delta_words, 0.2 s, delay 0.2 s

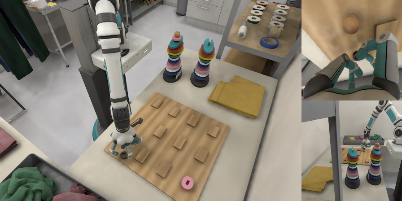R -125 807 400, -2 99 -10, -21 -10 -97, 71, tips 0 28 100, 26 -8 108, 31 42 147, -30 41 146, -26 -8 108. Base. Camera 842, 0 76 65, 100 0 0

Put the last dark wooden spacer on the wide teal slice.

R right 1 down 13 tipaway 0 close 1t500499500i499500501m500500500r500500500l501501500 B500500500
